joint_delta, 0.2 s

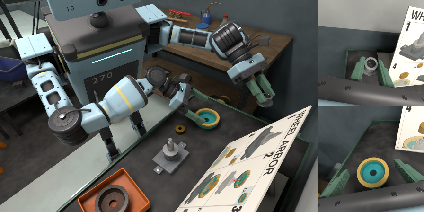R joints 105 4 -83 102 -146 65 61, 509 179 66, 61 57 -55, 69 -73 1, 110. L joints 102 44 -53 102 43 -83 -134, 665 273 183, 81 3 -58, 3 -100 0, 29. Torso joints 424. Camera 904 -225 586, -65 37 -67, 54 84 -6

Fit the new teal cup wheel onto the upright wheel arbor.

R499500498499500496496500 L500500500501500500500488
